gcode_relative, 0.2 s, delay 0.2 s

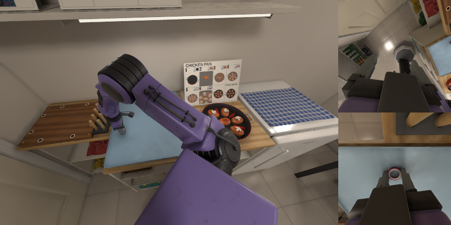R 552 -203 17, 0 0 -100, 82 -57 0, 37. L 492 320 405, 0 0 -100, 0 -100 0, 94. Base. Head -54 49. Camera 96 -63 612, 39 -54 -75, -81 -58 0

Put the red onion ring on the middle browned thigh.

T1 G91 G1 X-8.1 Y-8.0 Z30.8 A0.0 B0.0 C0.0 S32.1
